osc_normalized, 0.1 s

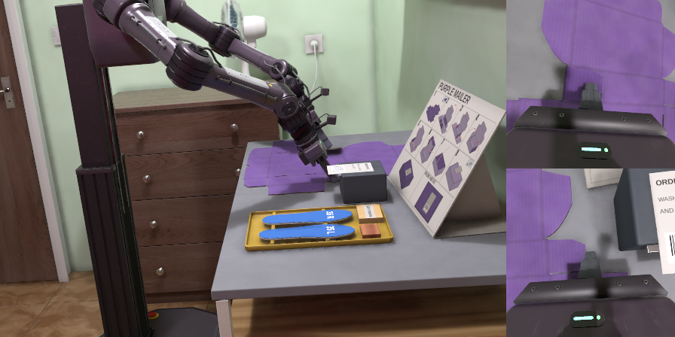R 602 -193 15, 50 0 -87, 0 -100 0, 0. L 603 104 34, 50 -15 -85, 0 -98 17, 0. Base. Camera 519 -1882 567, -8 95 -29, 99 5 -9

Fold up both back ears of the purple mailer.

[-0.004, 0.019, -0.006, 0.000, 0.000, 0.000, 1.00, -0.001, -0.009, -0.025, 0.000, 0.000, 0.000, 1.00, 0.000, 0.000, 0.000]
